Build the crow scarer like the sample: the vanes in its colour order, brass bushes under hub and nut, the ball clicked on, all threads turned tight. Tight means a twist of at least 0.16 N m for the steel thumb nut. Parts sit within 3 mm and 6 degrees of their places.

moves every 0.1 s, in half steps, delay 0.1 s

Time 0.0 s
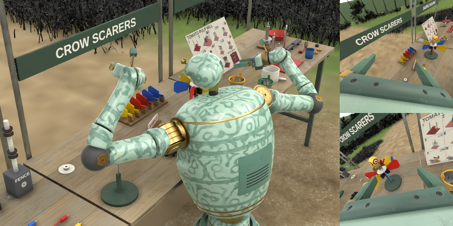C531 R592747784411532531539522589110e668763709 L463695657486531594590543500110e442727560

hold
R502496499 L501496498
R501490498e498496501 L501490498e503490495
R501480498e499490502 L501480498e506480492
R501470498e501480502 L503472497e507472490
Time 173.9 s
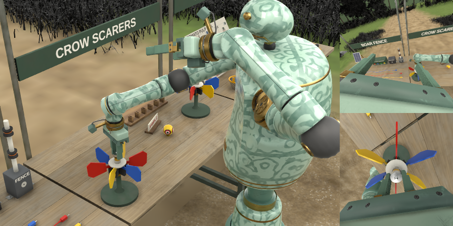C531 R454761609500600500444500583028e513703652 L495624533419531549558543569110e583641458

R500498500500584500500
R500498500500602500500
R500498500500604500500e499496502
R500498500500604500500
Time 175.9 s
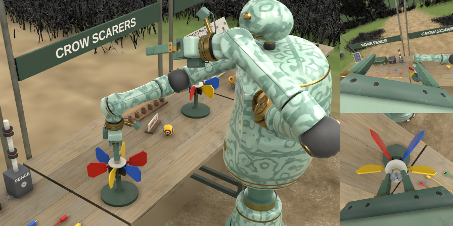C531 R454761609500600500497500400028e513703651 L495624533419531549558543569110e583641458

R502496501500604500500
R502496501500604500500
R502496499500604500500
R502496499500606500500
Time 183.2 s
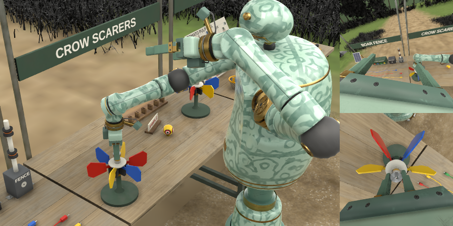C531 R454761609500600500488500401028e513703652 L495624533419531549558543569110e583641458

R502498501500606500500
R502498501499606498500
R502498501498606501500
R502498499500604500500
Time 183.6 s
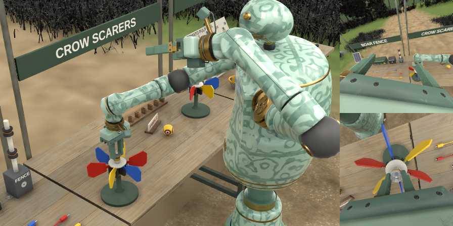C531 R454761609500600500420500440028e513704652 L495624533419531549558543569110e583641458

R502498499500598500500
R502498499498560501500
R502498499500522500500
hold
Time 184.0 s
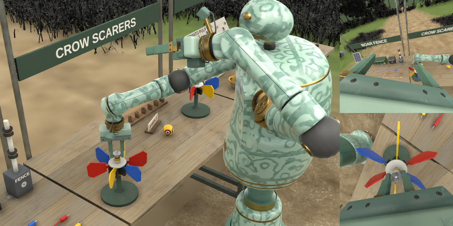C531 R454761609500600500400500492028e513704651 L495624533419531549558543569110e583641458

hold
hold
hold
R502498499500500500513
hold
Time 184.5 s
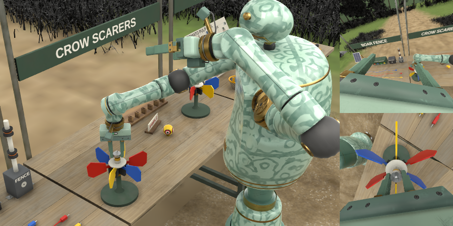C531 R454761609500600500400500493041e513704651 L495624533419531549558543569110e583641458

hold
hold
R501498502500476500500
R501498502500432500500
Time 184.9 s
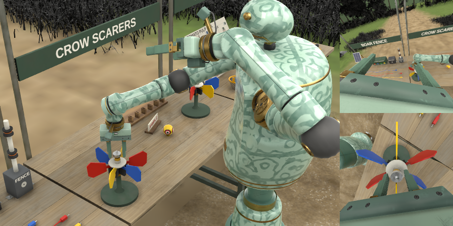C531 R454761609500600500400500491041e513704651 L495624533419531549558543569110e583641458

R500500500500404500500
R500500500500396500500
R500500500500394500500
R501500502500394500500e497494505
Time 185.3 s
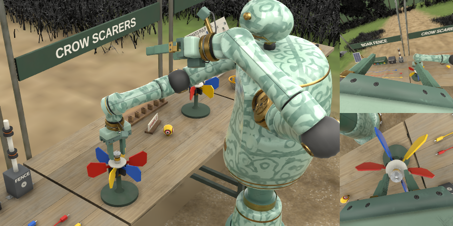C531 R454761609500600500438500421041e513704651 L495624533419531549558543569110e583641458

R502500501500394500500
R500498500500394500500
R500498500500396500500
R500498500500394500500
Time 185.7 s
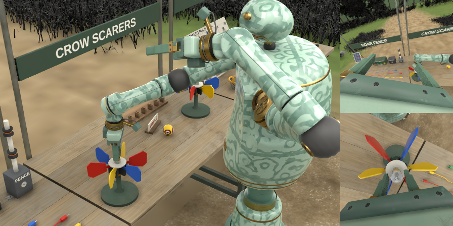C531 R454761609500600500504500400041e513703652 L495624533419531549558543569110e583641458

R502500501500396500500
R502500499501394502500
R500498500501396502500
R500498500500394500500
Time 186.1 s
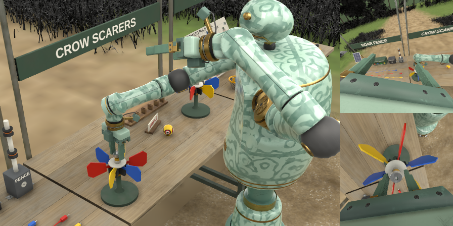C531 R454761609500600500581500442041e513704652 L495624533419531549558543569110e583641458

R500500500500396500500
R500500500501394502500
R500500500501394502500
R501498502500394500500
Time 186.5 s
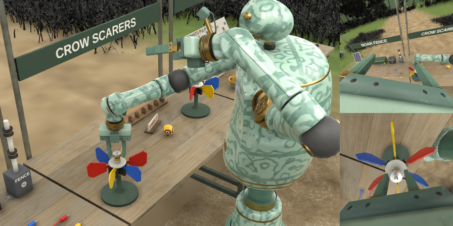C531 R454761609500600500598500518041e513704652 L495624533419531549558543569110e583641458

R501498502500396500500
R500498500500394500500
R502500499501396502500
R502500499501394502500
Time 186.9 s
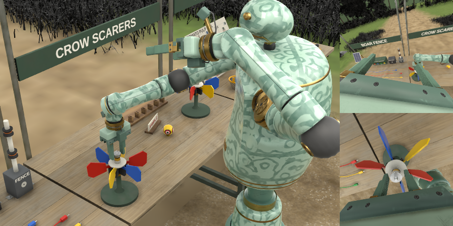C531 R454761609500600500555500583041e513704652 L495624533419531549558543569110e583641458

R500500500500394500500
R500498500500396500500
R500498500500394500500e497494503
R500500500500396500500
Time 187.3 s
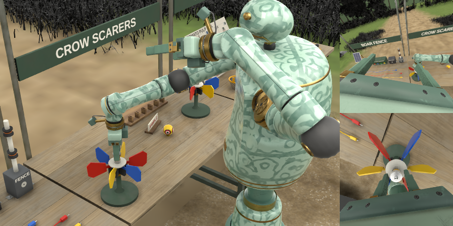C531 R454761609500600500478500597041e513703652 L495624533419531549558543569110e583641458

R501500502501420502500
R502500499500462500500
R502500501500490500500
R500498500
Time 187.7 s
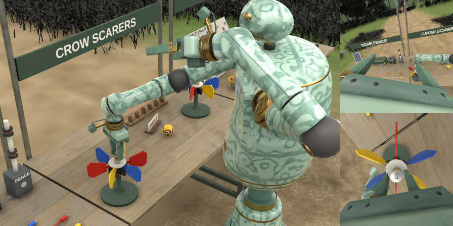C531 R454761609500600500444500583041e513703652 L495624533419531549558543569110e583641458

R500500500500500500494
hold
R501498502500502500494
hold
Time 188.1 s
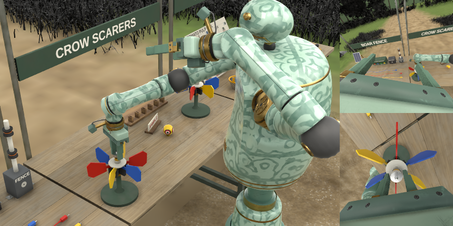C531 R454761609500600500444500583029e513703652 L495624533419531549558543569110e583641458

R500500500500500500494
hold
R500500500500500500494
hold
R500500500500524500500
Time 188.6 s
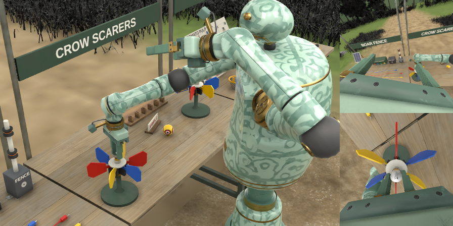C531 R454761609500600500444500583028e513703652 L495624533419531549558543569110e583641458

R500500500500566500500
R500500500500596500500
R500500500500604500500
R500500500500606500500
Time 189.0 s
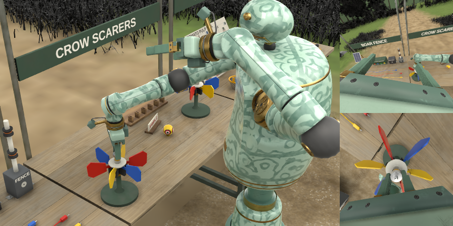C531 R454761609500600500484500599028e513703652 L495624533419531549558543569110e583641458

R501500502500606500500
R501500502498606501500
R501500502498606501500
R501500502500604500500e498494501
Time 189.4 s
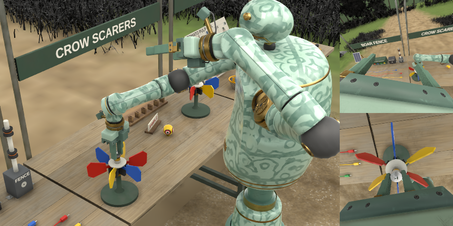C531 R454761609500600500560500580028e513704652 L495624532419531549558543569110e583641458

R501500502500604500500
R501500502500606500500
R501498502500606500500
R501498502498608501500
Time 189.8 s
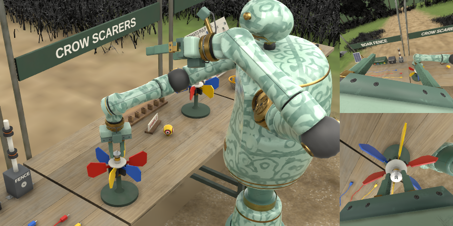C531 R454761609500600500599500513028e513703652 L495624533419531549558543569110e583641458

R502498501498604501500
R502498501500606500500
R502498501499606498500
R502498501499606498500
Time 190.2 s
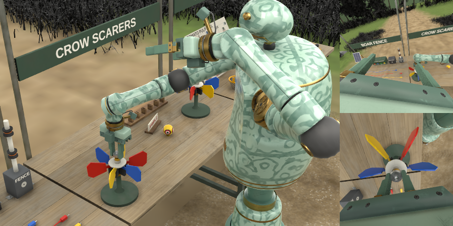C531 R454761609500600500570500429028e513704652 L495624533419531549558543569110e583641458

R502498501499604498500
R502498501499606498500
R502498501500604500500
R502498501500606500500e499496504
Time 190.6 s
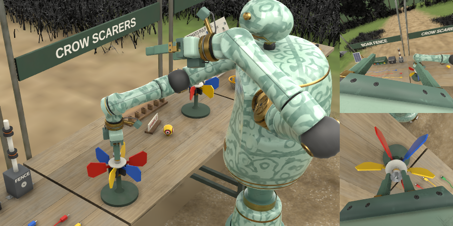C531 R454761609500600500508500400028e513704651 L495624533419531549558543569110e583641458

R502498501498606501500
R502498501498604501500
R502498501498604499500
R502498499498606501500
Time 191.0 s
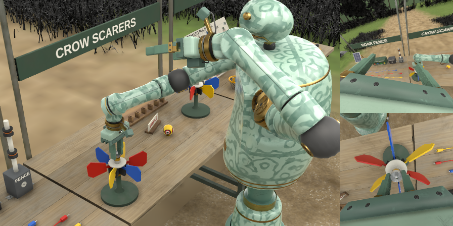C531 R454761609500600500427500432028e513703652 L495624533419531549558543569110e583641458

R502498499500606500500
R502498499500582500500
R502498499500538500500
hold
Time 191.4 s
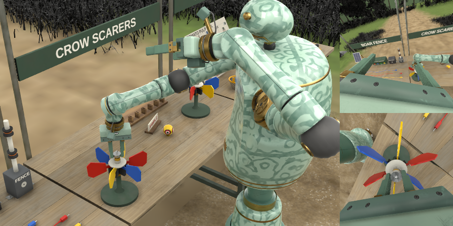C531 R454761609500600500401500489028e513704651 L495624533419531549558543569110e583641458

hold
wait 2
R502498499500500500513
hold
hold
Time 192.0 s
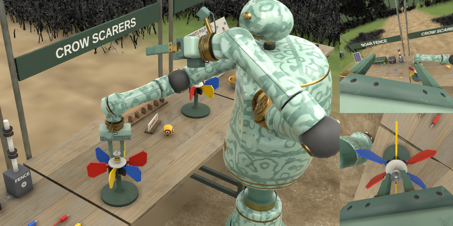C531 R454761609500600500400500493041e513704651 L495624533419531549558543569110e583641458

hold
R501498502500476500500
R501498502500432500500
R500500500500404500500
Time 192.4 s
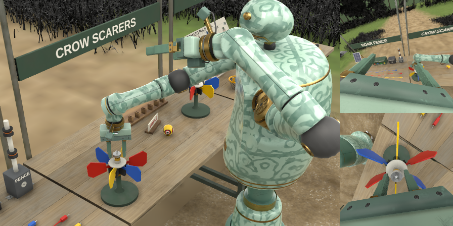C531 R454761609500600500401500486041e513704652 L495624533419531549558543569110e583641458

R500500500500396500500
R502500499500396500500
R502500499500396500500
R501500502500394500500
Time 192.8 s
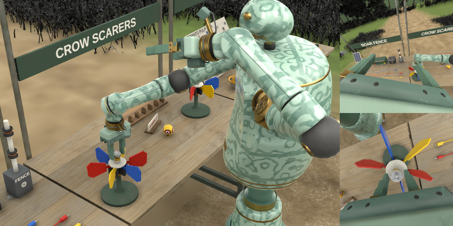C531 R454761609500600500438500422041e513704652 L495624533419531549558543569110e583641458

R501498502500394500500
R500498500500394500500e497494503
R500500500500394500500
R500500500501394502500
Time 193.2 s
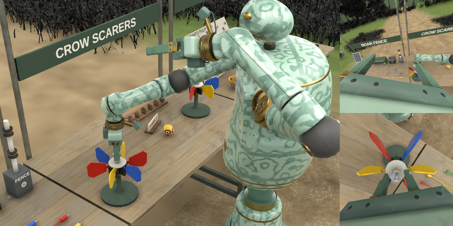C531 R454761609500600500514500401041e513703652 L495624533419531549558543569110e583641458

R500498500501396502500
R501498502500394500500
R501498502500394500500
R500500500500394500500
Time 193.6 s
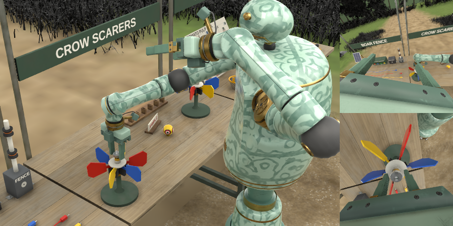C531 R454761609500600500586500450041e513703652 L495624533419531549558543569110e583641458

R500500500501394502500
R502498499501396502500
R502500499500396500500
R500500500500394500500
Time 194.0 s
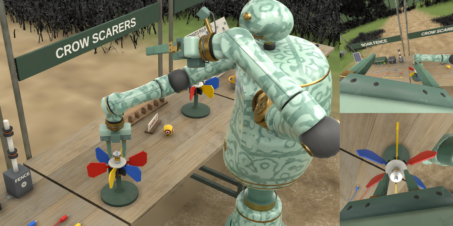C531 R454761609500600500596500528041e513704652 L495624533419531549558543569110e583641458

R500498500501394502500
R500498500501396502500
R501500502500394500500
R500500500500394500500
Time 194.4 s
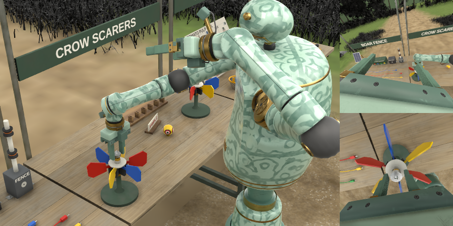C531 R454761609500600500546500589041e513704652 L495624533419531549558543569110e583641458

R500498500501396502500e499494502
R502498499501394502500
R502500501500394500500
R501502502500420500500
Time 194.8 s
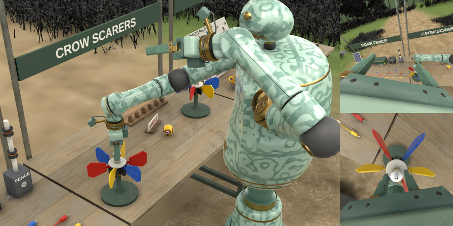C531 R454761609499600500477500597041e513703652 L495624533419531549558543569110e583641458

R500498500500462500500
R500498500
hold
R500500500500502500494
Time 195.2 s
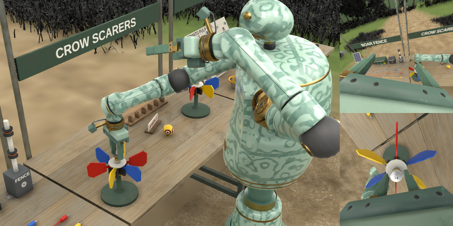C531 R454761609500600500444500583041e513703652 L495624533419531549558543569110e583641458

hold
R502498499500500500494
hold
R501500502500500500494
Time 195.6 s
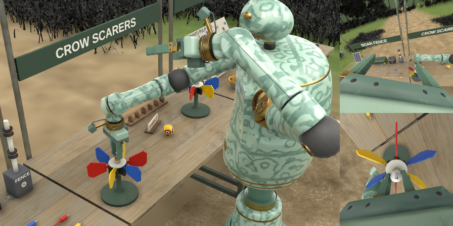C531 R454761609500600500444500583029e513703652 L495624533419531549558543569110e583641458

hold
R500500500500500500494
hold
R500500500500524500500
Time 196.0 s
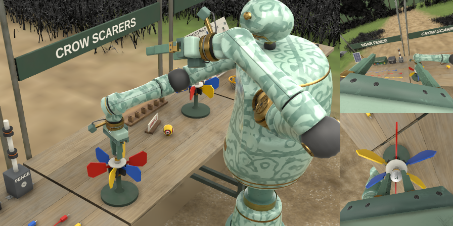C531 R454761609500600500444500583028e513703652 L495624533419531549558543569110e583641458

R500500500500564500500
R500500500500590500500
R500500500500600500500
R501500502500600500500
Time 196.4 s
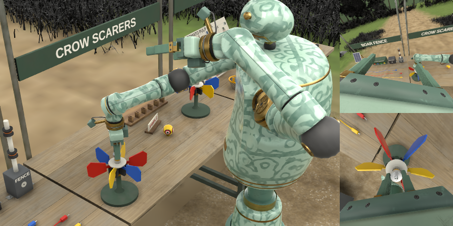C531 R454761609500600500492500600028e513703651 L495624533419531549558543569110e583641458

R501500502500600500500
R501500502500602500500
R501500502498602501500e495498506
R501500502500600500500
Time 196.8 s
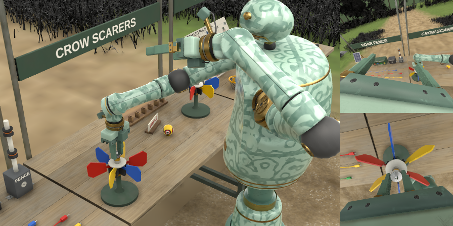C531 R454761609500600500564500577028e513703651 L495624532419531549558543569110e583641458

R501500502500600500500
R501500502500602500500
R501500502500600500500
R501500502500602500500
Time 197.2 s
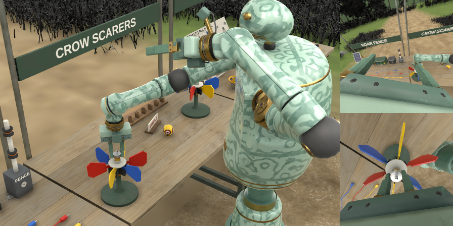C531 R454761609500600500599500511028e513703652 L495624533419531549558543569110e583641458

R501500502500602500500
R502498501500600500500
R502498501500602500500
R502498501500602500500
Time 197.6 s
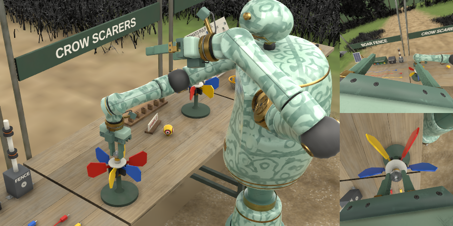C531 R454761609500600500579500438028e513703652 L495624533419531549558543569110e583641458

R502498501500602500500
R502498501498602501500
R502498501498602501500e497496505
R502498501499600498500
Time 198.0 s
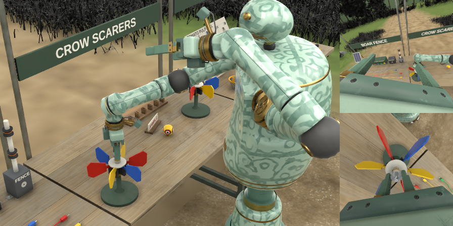C531 R454761609499600500503500400028e513703652 L495624533419531549558543569110e583641458

R502498501499600498500
R502498501500602500500
R502498501500602500500
R502498501498578501500
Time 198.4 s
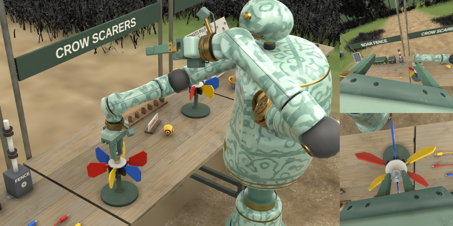C531 R454761609500600500440500420028e513703652 L495624533419531549558543569110e583641458

R502498501500538500500
R501498502500512500500
hold
hold
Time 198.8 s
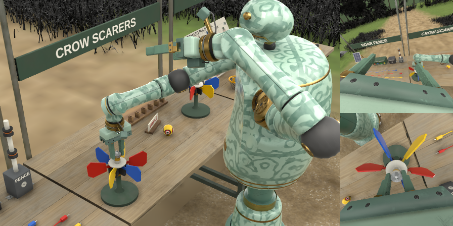C531 R454761609500600500422500438028e513703652 L495624533419531549558543569110e583641458

R501498502500502500515
hold
hold
hold
R500498500500476500500
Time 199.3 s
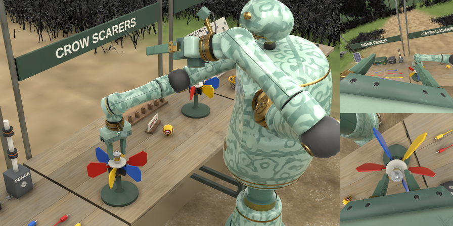C531 R454761609500600500421500439043e513703652 L495624533419531549558543569110e583641458

R502500499500432500500
R502500499500402500500
R500498500500396500500
R500498500500396500500
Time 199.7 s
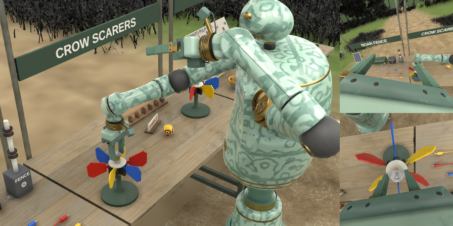C531 R454761609500600500455500411043e513704652 L495624533419531549558543569110e583641458

R500500500500394500500
R500500500500394500500
R502498499500392500500
R502498499501392502500
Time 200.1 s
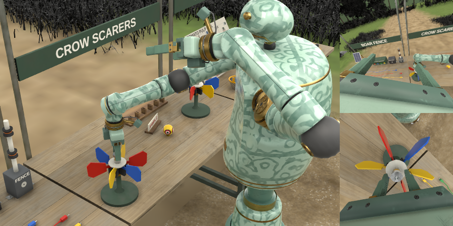C531 R454761609500600500533500406043e513703651 L495624533419531549558543569110e583641458

R500500500501396502500
R500500500500396500500
R500500500500394500500
R500500500500394500500
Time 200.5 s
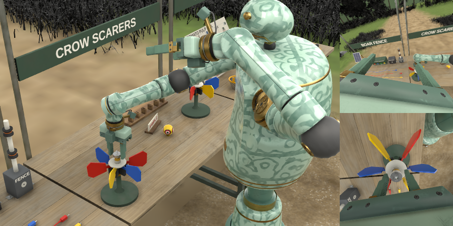C531 R454761609500600500591500459043e513704651 L495624533419531549558543569110e583641458

R502498501500394500500e497494505
R502498499501396502500
R500500500501396502500
R501500502500394500500
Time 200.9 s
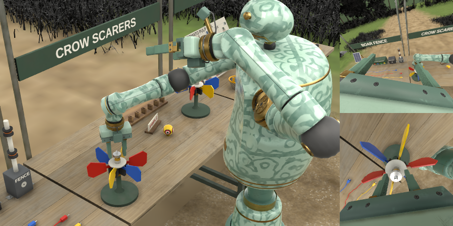C531 R454761609500600500593500538043e513703652 L495624533419531549558543569110e583641458

R501498502500394500500
R501486502500416500500
R500460500500462500500
R505440509501492504500
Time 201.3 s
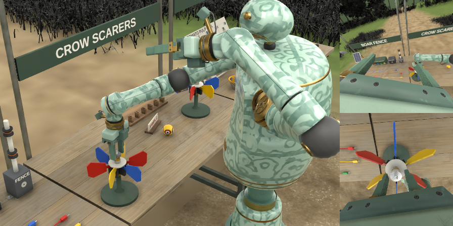C531 R454759609500600500540500592043e512702653 L495624533419531549558543569110e583641458

R517434528502500508500
R530442552505502511500
R545462574506502515500
R553480587507500517500
